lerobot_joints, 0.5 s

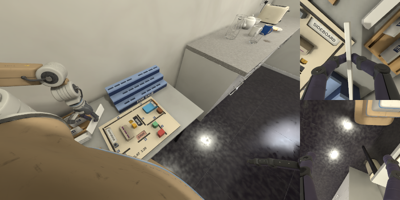R joints 127 49 -118 137 -74 17 84, 281 -301 280, 0 0 -100, 0 100 0, 126, tips 0 -74 146, 0 74 147. L joints 88 96 -112 134 -72 -16 57, 169 451 134, 0 -1 -100, -36 93 -1, 1, tips 0 8 145, 0 -10 146. Torso joints 561. Base. Head 29 52. Camera 82 37 663, 54 30 -79, 48 -88 0
{"right_j1.pos": 127.2, "right_j2.pos": 49.2, "right_j3.pos": -117.8, "right_j4.pos": 136.9, "right_j5.pos": -73.9, "right_j6.pos": 16.6, "right_j7.pos": 84.3, "right_grip.pos": 100, "right_thumb_x.pos": 0.0, "right_thumb_y.pos": -74.4, "right_thumb_z.pos": 146.1, "right_index_x.pos": 0.0, "right_index_y.pos": 73.7, "right_index_z.pos": 146.7, "left_j1.pos": 88.2, "left_j2.pos": 95.6, "left_j3.pos": -111.6, "left_j4.pos": 134.5, "left_j5.pos": -71.7, "left_j6.pos": -16.1, "left_j7.pos": 56.9, "left_grip.pos": 1, "left_thumb_x.pos": 0.0, "left_thumb_y.pos": 7.8, "left_thumb_z.pos": 145.0, "left_index_x.pos": 0.0, "left_index_y.pos": -9.8, "left_index_z.pos": 145.9, "t1.pos": 560.6, "forward.pos": 0.0, "left.pos": 0.0, "turn_left.pos": 0.0, "pan.pos": 28.5, "tilt.pos": 51.7}

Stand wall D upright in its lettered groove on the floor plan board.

{"right_j1.pos": 127.4, "right_j2.pos": 49.3, "right_j3.pos": -117.8, "right_j4.pos": 137.2, "right_j5.pos": -73.9, "right_j6.pos": 16.6, "right_j7.pos": 84.5, "right_grip.pos": 100, "right_thumb_x.pos": 0.0, "right_thumb_y.pos": -74.4, "right_thumb_z.pos": 146.1, "right_index_x.pos": 0.0, "right_index_y.pos": 73.6, "right_index_z.pos": 146.8, "left_j1.pos": 91.7, "left_j2.pos": 62.7, "left_j3.pos": -112.8, "left_j4.pos": 125.3, "left_j5.pos": -70.2, "left_j6.pos": -12.6, "left_j7.pos": 96.7, "left_grip.pos": 0, "left_thumb_x.pos": 0.0, "left_thumb_y.pos": -16.7, "left_thumb_z.pos": 129.0, "left_index_x.pos": 0.0, "left_index_y.pos": 27.6, "left_index_z.pos": 119.5, "t1.pos": 560.4, "forward.pos": -0.1, "left.pos": 0.1, "turn_left.pos": 0.0, "pan.pos": 28.4, "tilt.pos": 51.7}
